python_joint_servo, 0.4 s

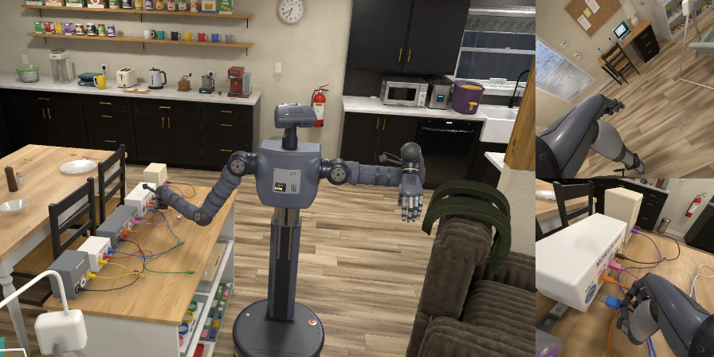R joints 9 28 122 79 -42 -64 69, -157 -747 30, 5 -39 -92, -100 2 -6, 0, tips 18 36 107, 19 53 108, 7 44 67, -10 41 60, -21 40 54. L joints 8 88 34 111 90 -95 20, 410 452 472, 0 0 -100, -100 0 0, 96, tips 15 12 123, 21 -106 124, 4 -106 125, -13 -107 122, -28 -104 102. Torso joints 803. Base. Camera 1800 85 1198, -90 -9 -42, -12 99 4
right.servo_j([0.149, 0.494, 2.123, 1.378, -0.731, -1.115, 1.206])
right.gripper.move(0.000)
right.move_thumb(0.018, 0.036, 0.107)
right.move_index(0.019, 0.053, 0.108)
right.move_middle(0.007, 0.044, 0.067)
right.move_ring(-0.010, 0.041, 0.060)
right.move_little(-0.021, 0.040, 0.054)
left.servo_j([0.140, 1.537, 0.595, 1.942, 1.576, -1.664, 0.354])
left.gripper.move(0.096)
left.move_thumb(0.015, 0.012, 0.123)
left.move_index(0.021, -0.106, 0.124)
left.move_middle(0.004, -0.106, 0.125)
left.move_ring(-0.013, -0.107, 0.122)
left.move_little(-0.028, -0.104, 0.102)
torso.move(0.803)
base.move(0.000, 0.000, 0.000)

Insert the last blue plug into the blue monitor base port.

right.servo_j([0.136, 0.521, 2.123, 1.330, -0.737, -1.105, 1.221])
right.move_thumb(0.018, 0.040, 0.105)
right.move_index(0.020, 0.049, 0.106)
right.move_ring(-0.010, 0.042, 0.059)
right.move_little(-0.021, 0.041, 0.054)
base.move(0.000, 0.000, -0.001)
